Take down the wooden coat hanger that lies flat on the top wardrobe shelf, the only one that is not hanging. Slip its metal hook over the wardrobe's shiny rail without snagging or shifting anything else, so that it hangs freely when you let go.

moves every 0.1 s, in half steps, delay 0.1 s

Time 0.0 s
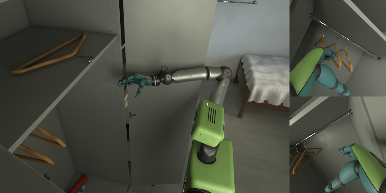C537 R480664474437528427422472556096t515488623i521606624m504606625r487607622l472604602e612663509 L437663341492518598590544499096t515512623i521394624m504394625r487393622l472396602e495744278

hold
R505494494500498503500t500506501i500494501m500494500r500494500l500496502
R510484485499494504500t500511501i500489501m500488500r500488500l500491504
R520472475499488507500t500511501i500488501m500488500r500488500
R529462464501484511500t500512500i500488500m500488500r500488500l500496502
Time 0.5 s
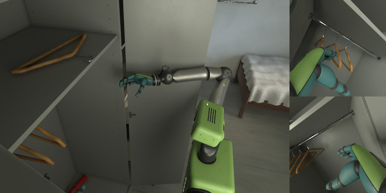C537 R482661471440526424421470553082t515498624i521595626m504596625r487596622l472597606e613665511 L437663341492518598590544499096t515512623i521394624m504394625r487393622l472396602e495744278

R538448454501482514500t500512500i500489500m500488500r500488500l501494503
R545440446501480517500t500512500i500489500m500488500r500488500l501490503
R552432439502478518500t500513500i500489500m500488500r500488500l500485502
R555432439504478520500t500511500i500490500m500489500r500490500l500486501
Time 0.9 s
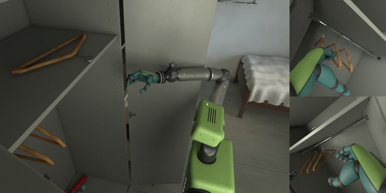C537 R492647459449520417418459541054t515512624i521581626m504581625r488581622l473585609e614671515 L437663341492518598590544499096t515512623i521394624m504394625r487393622l472396602e495744278

R556434440504478520500i500497500m500498500r500495500l500493500
R557436439502478518500t500499500i500498500m500498500l500499500
R560438438501480520500t500501500i500498500m500498500r500499500l500498500
R563440438503480521500t501508499i500493499m500496499
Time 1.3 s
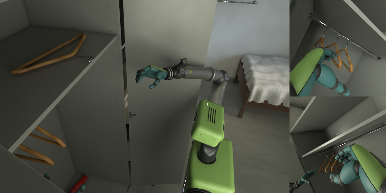C537 R505633445459516410420447527044t515517624i521576626m504576625r488576622l473579609e612674517 L437663341492518598590544499096t515512623i521394624m504394625r487393622l472396602e495744278

R567442439504480520500t500502500i500498500m500498500
R569446441502480518500t500506499i500497499m500498499r500499500
R575450441501480517500t499497500i500502500m500500501
R576452442500480518500
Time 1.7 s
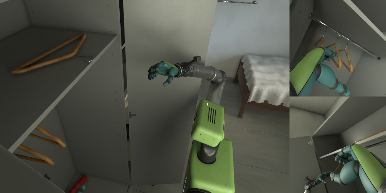C537 R520621432471513405425435514035t515523624i521572625m504573625r488575622l473577609e609674519 L437663341492518598590544499096t515512623i521394624m504394625r487393622l472396602e495744278

R579458447500480518500
R584462451500478518500
R590464457498478517500
R593470465498480517500
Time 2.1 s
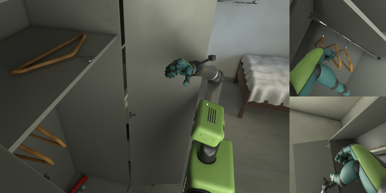C537 R539612421484510402433426504039t515520624i521574625m504574626r488575622l473577609e605675520 L437663341492518598590544499096t515512623i521394624m504394625r487393622l472396602e495744278

R601476474497480519500
R603484487497480519500
R603496501495482520500
R603506517494484519500
